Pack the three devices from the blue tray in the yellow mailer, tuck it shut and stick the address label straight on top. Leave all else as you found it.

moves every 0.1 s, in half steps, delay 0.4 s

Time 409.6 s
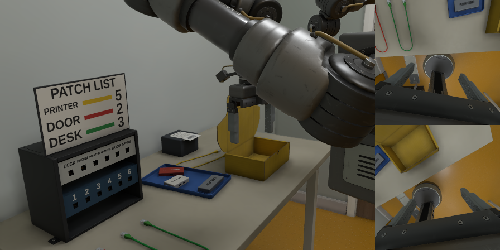C516 R602559524500600500580500559110e663481520 L532568445500600500580500560110e481482413

hold
B504500497
B515500491
B530500482
B543499473
R496506509 B554498466
B561498463
R502502504 L502500504 B563498463
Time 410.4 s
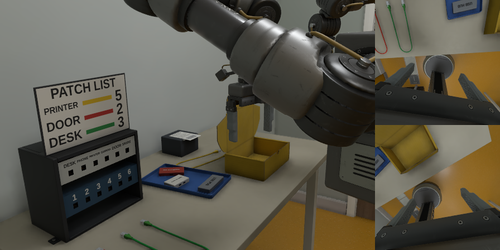C516 R603559526500600501581500558110e663481521 L531567448500600501581500558110e480482416

B560498464
B554498466
B544499473
B532499481
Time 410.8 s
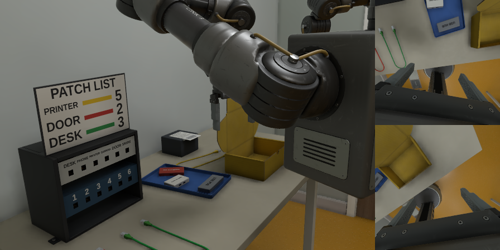C516 R603560546500600500586500550110e663481533 L524568476500600500586500550110e472482445

R501496496 B517500491
hold
hold
R500496493 L500498493
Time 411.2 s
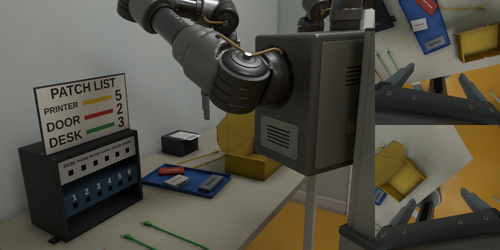C516 R606560564500600500591500542110e665481546 L521568501500600500591500542110e465482477

hold
hold
L466520519499474494490e471506479
L435538529499450487475e440528463
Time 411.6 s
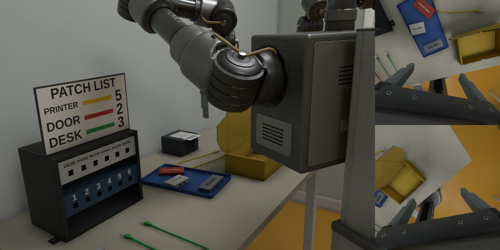C516 R606559565500600500591500541110e665481549 L520567503500600500591500541110e464482483

L417548536498440484500
L417554539497444486479
L424560543496450488500
L433562547495456489495
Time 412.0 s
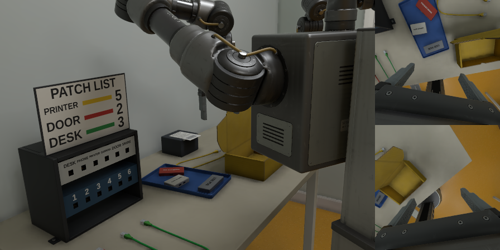C516 R606560566500600500591500541110e664481549 L517570506502600500586498551102e463483482

L437564549495458489500
L437566549495458489500
L435570548494458491500
L437570549494458491500
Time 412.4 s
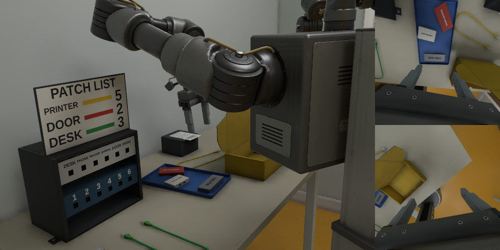C516 R606559566500600500591500541110e665481549 L501581514512599500560493579069e449494475

L439570549492458490500
L442570548492458490500
L449568541492462490500
L500500500500500500500
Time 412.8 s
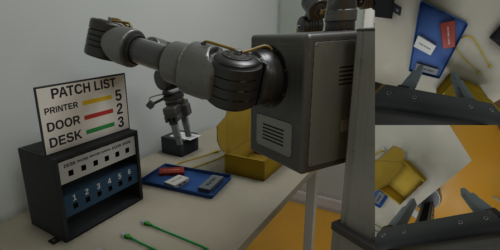C516 R606559566500600500591500541110e665481549 L488595524519598499534494594068e443507474

hold
L496500502
hold
hold
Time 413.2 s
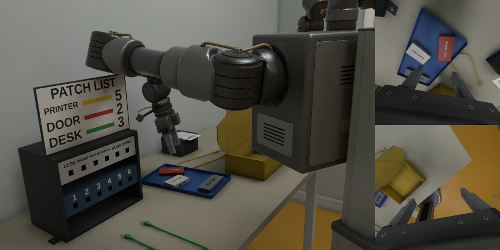C516 R606559566500600500591500541110e665481549 L481603529524597499517497598068e442516476

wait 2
L500502500
Re499496504 Le501496503
Re500492507 Le501494503
R497502501e500490507 Le501492503
Re500490507 Le501492503
Re499488509 L503500499e501490506
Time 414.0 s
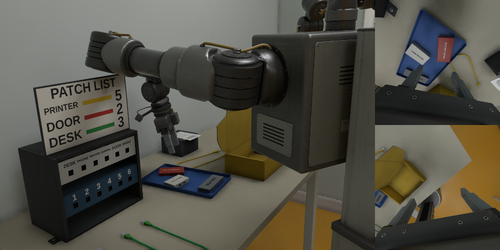C516 R606559566500600500591500541110e665481549 L480603530524597500516496599068e442516476

Re500486512 Le501488506
Re500484512 Le501486506
Re498484513 Le501486506
Re498482513 Le503486507
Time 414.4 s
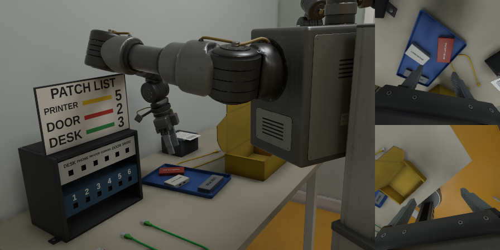C516 R606560566500600500591500541110e664479550 L480604530524597500516496599068e442514476

Re498482513 Le503484507
Re497482512 Le504486505
Re497482512 Le504486505
Re497482512 Le504486505
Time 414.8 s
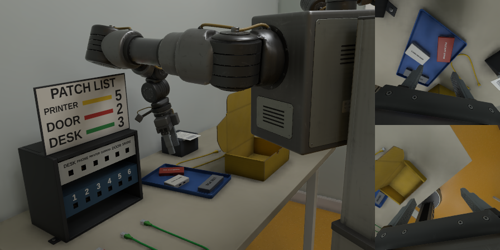C516 R606559566500600500591500541110e664476553 L480604530524597500516496599068e443512477

Re497482512 Le506484506
Re497482512 Le506484506
Re495482511 Le506484506
Re495484511 Le507486504
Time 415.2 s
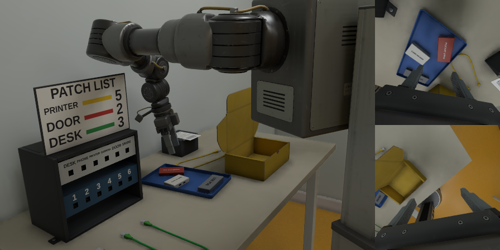C516 R606560566500600500591500541110e663472555 L480604530524597499516497599068e443509479

Re495484511 Le507486504
Re495482511 Le508484505
R501500498e493482510 Le508484505
Re493484510 Le508486505
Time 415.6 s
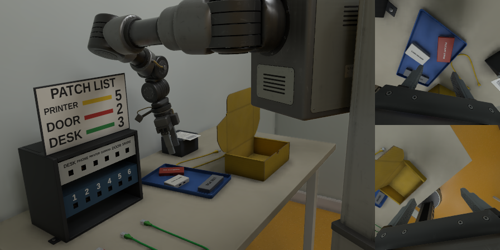C516 R606560566500600500591500541110e662468558 L480604530524597499516496599068e444505480

Re493484510 Le508486505
R500498500e495486508 Le509486504
Re496488507 L500498500e508490503
Le504494501
